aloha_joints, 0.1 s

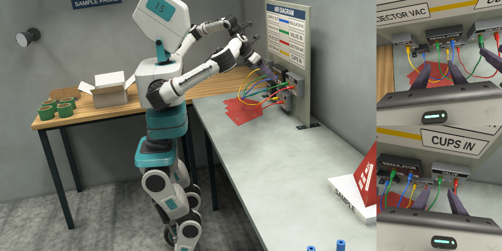R joints 114 3 -95 82 -104 76 -108, 582 78 251, 64 11 -76, 17 -98 0, 56. L joints 130 50 -104 103 96 -89 -119, 516 263 283, 43 8 -90, 17 -98 0, 56. Torso joints 368. Base. Camera 264 -1702 795, -7 92 -39, 99 2 -12
[2.272, 0.874, -1.807, 1.800, 1.678, -1.559, -2.081, 0.44, 1.992, 0.059, -1.652, 1.427, -1.813, 1.329, -1.882, 0.44, 0.368, 0.000, 0.000, 0.000]

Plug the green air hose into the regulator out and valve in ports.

[2.312, 0.873, -1.776, 1.806, 1.718, -1.615, -2.072, 0.44, 2.065, 0.093, -1.597, 1.519, -1.751, 1.409, -1.843, 0.44, 0.368, 0.000, 0.000, 0.000]
